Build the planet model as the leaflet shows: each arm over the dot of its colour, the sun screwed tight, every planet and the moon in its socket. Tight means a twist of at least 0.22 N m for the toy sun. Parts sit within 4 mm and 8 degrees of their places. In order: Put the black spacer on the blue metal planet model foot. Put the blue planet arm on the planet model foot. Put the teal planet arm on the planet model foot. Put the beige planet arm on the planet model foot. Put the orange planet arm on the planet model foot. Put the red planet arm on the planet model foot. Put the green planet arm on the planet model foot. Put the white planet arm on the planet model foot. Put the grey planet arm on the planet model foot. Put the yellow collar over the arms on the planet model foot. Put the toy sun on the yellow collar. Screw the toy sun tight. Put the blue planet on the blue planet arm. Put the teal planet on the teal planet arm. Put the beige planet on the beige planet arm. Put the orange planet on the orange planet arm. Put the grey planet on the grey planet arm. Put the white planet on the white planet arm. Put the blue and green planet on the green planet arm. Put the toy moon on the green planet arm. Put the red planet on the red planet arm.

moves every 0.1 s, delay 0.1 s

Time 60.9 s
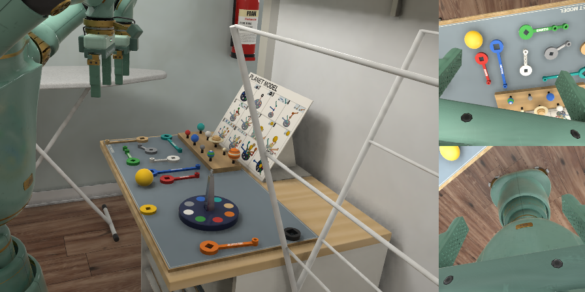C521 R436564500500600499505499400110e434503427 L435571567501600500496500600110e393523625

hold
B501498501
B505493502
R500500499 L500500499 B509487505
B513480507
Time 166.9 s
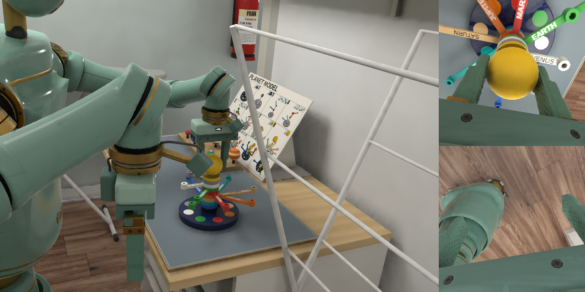C521 R479588379500600500516500401110e434550325 L505611503500600501408501461051e461579555

hold
L500500500500500500500
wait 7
L500500500500500500514
L500500499499500500500
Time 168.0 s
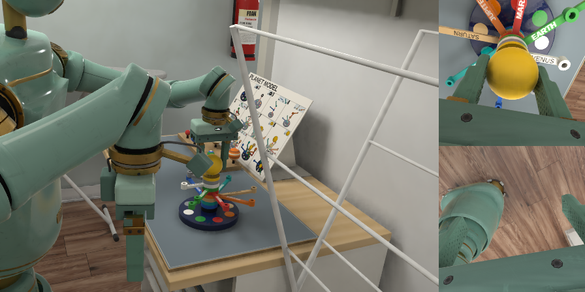C521 R479589379500600500516500401110e434550325 L505611503500600501408501462051e461579555

L500500498499497501500
L500499499499484501500
L500499499500469500500
L499499500500457500500
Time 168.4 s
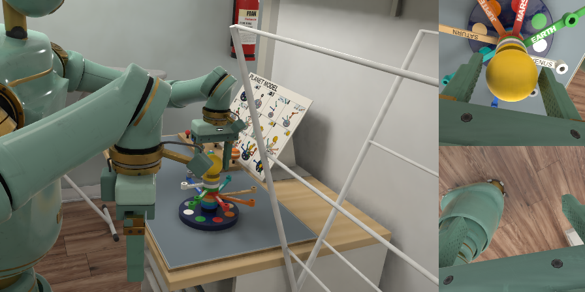C521 R479589379500600500516500401110e434550325 L505611503500600500412499452065e461578556

L499499500500449500500
L500499500500447500500e501487505
L500500500500446500500
L500500500500446501500
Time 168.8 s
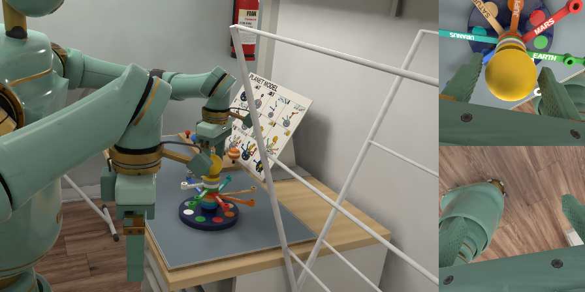C521 R479589379500600500516500401110e434550325 L505611503500600499467500406065e461572558

L500499501501447501500
L500499501501447500500
L500499500500446500500
L500499500500446500500
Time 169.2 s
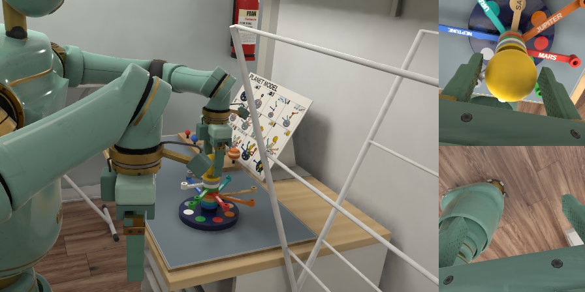C521 R479589379500600500516500401110e434550325 L505611503501600500546500411065e462564560

L500499501501446500500
L499499500501446500500e501487500
L499499500500447500500
L499500500500446500500
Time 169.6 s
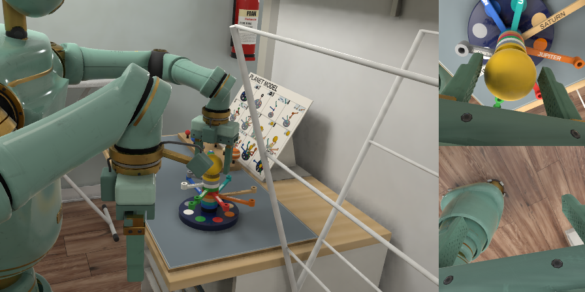C521 R479589379500600500516500401110e434550325 L505611503501600501597499474065e462558561

L500499501500446501500
L500499500500446501500
L499499500500447500500
L499499500500446500500
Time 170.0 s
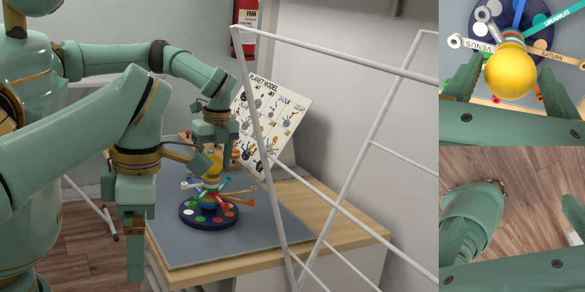C521 R479589379500600500516500401110e434550325 L505611503500600501584500553065e462551560

L499499500500446500500
L500500500500446500500
L500500500500447501500
L499499500500446501500
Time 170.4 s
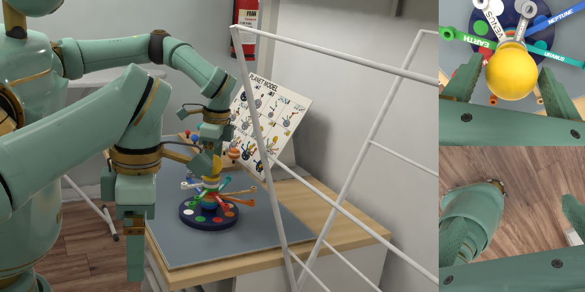C521 R479589379500600500516500401110e434550325 L505611503500600500518500598065e462544559

L499499500501448500500
L499499500501453500500
L500499500500462500460
L500499500500478500460
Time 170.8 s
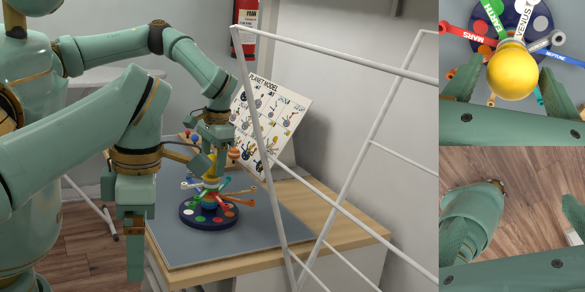C521 R479589379500600500516500401110e434550325 L505611503499600501443499582065e462537557

L500500500500493500460
L500499500500499500490
L500499500500500500490
L500499500500501500490
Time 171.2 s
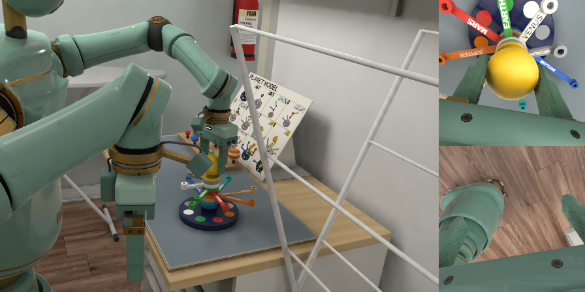C521 R479589379500600500516500401110e434550325 L505611503499600500428499569051e462536557

hold
hold
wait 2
L500500499500516499500
L500500499499533499500
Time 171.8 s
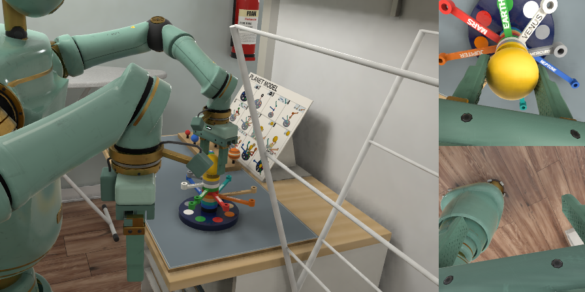C521 R479589379500600500516500401110e434550325 L505611503499600500428499570051e462536557

L500500499499544499500
L500500499499550499500
L499500499498553500500
L499500500498553500500
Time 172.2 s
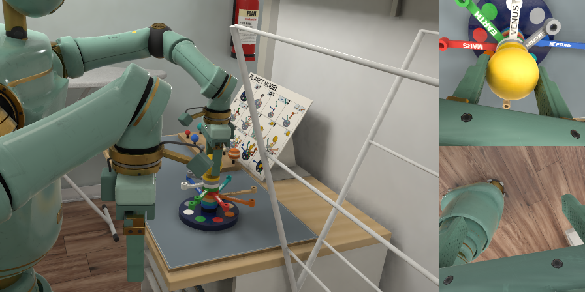C521 R479589379500600500516500401110e434550325 L505611503500600501483499599051e462541558

L499500500498553500500
L499500500498553500500
L499500500498554501500
L499500500498553501500
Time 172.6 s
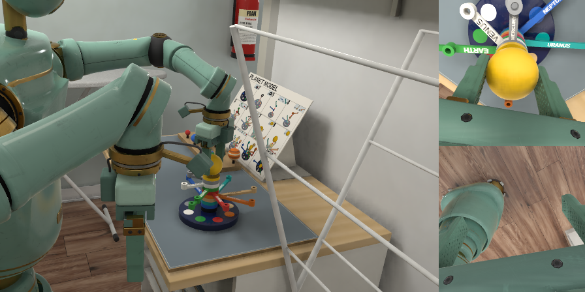C521 R479589379500600500516500401110e434550325 L505611503501600501560499580051e462548560

L499500500498553501500
L500500501499553501500
L500500501499553501500
L500500501499554501500
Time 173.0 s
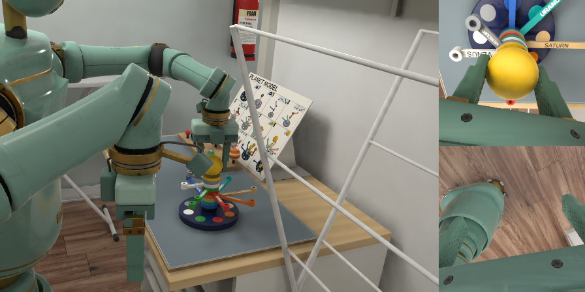C521 R479589379500600500516500401110e434550325 L505611503501600501599499511051e462555561

L500500501500554501500
L500500501500553501500
L500500501500553500500
L500500500500553500500
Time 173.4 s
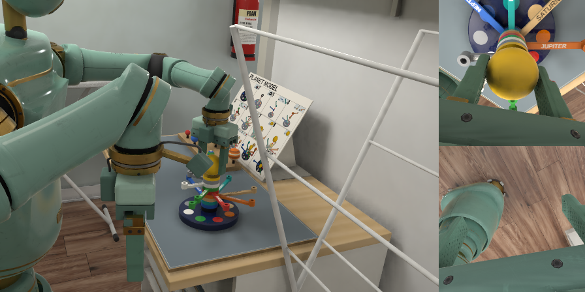C521 R479589379500600500516500401110e434550325 L505611503500600500576500435051e462562560

L501500500500553500500e500518495
L501500500500554500500
L501500499500553500500
L501500498500553500500
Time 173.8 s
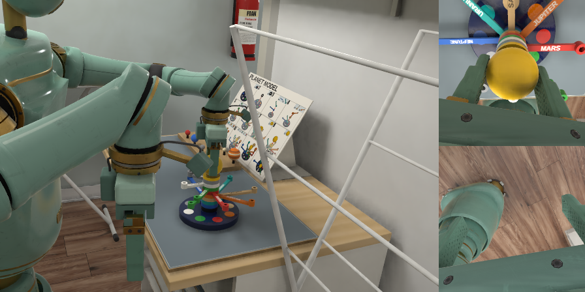C521 R479588379500600500516500401110e434551325 L505611503500600500504500400051e461569559

L501500498499553500500
L501500498499553500500e499518493
L501500498499546500500
L501500497499538500500
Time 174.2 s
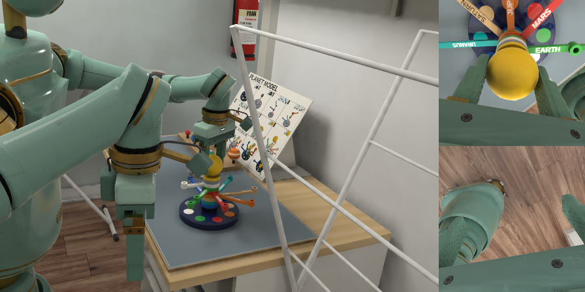C521 R479589379500600500516500401110e434551325 L505611504500600501430500428051e461575557

L501500497499522500500
L500499497499507500500
hold
L500499497499500500500
